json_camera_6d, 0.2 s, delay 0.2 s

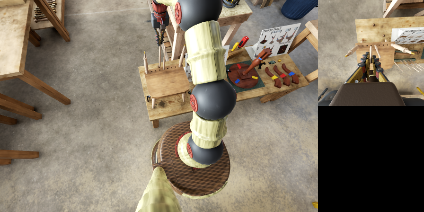R 5 -420 894, 0 36 93, 97 -21 8, 7. Base. Camera 1235, 0 -36 -93
{"arm": {"position": [0.005, -0.420, 0.894], "rotation": [-0.227, -0.909, 0.351, 0.974, -0.211, 0.084], "gripper": 0.007}, "base": [0.000, 0.000, 0.000]}

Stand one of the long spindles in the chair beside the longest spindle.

{"arm": {"position": [0.005, -0.414, 0.909], "rotation": [-0.227, -0.909, 0.351, 0.974, -0.211, 0.084], "gripper": 0.008}, "base": [0.000, 0.000, 0.000]}
